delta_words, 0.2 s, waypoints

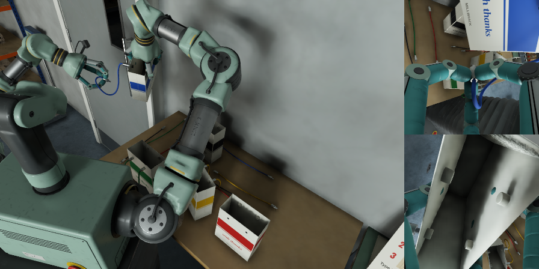R -173 461 843, -12 88 45, 96 22 -18, 64, tips 0 -48 147, 31 19 146, -25 25 145. L -332 531 854, 84 53 5, 54 -84 -12, 6, tips 0 13 132, 8 -5 131, -10 -6 132. Base. Camera 1801, 4 68 73, 100 -6 0

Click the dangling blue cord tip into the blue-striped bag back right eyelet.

R left 1 close 15t500512499i499492499m498495501 L right 11 up 53 away 11 tipaway 18 cw 10 tipright 7 close 4t500485490i482511484m519512483 B500500500
